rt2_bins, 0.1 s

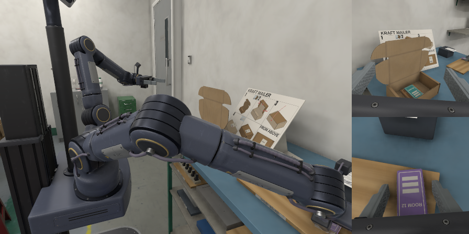R 614 -550 30, 69 23 -68, 31 -95 0, 67. L 411 316 303, 76 -64 -7, -64 -77 -2, 110. Base. Camera 104 -805 406, 33 91 -26, 94 -35 0

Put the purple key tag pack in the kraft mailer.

0 128 128 128 128 128 128 192 128 128 128 128 128 128 0 128 128 128
